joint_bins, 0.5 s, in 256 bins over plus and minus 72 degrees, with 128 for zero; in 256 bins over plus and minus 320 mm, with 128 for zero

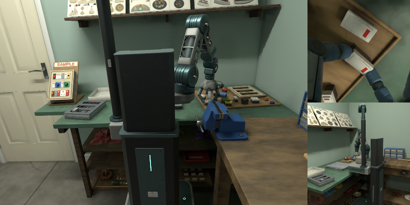R joints 80 -44 19 129 -2 28 -120, 352 -342 41, 7 -1 -100, 9 100 0, 38, tips 0 -28 156, 116 0 145, 0 29 156, -116 0 145. Torso joints 579. Base. Camera -894 -99 539, 92 10 -37, 8 -100 -6

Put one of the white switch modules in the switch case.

122 126 109 129 129 146 141 38 128 128 128 124 128 131 128 128 128 131 128 130 128 128 128 128
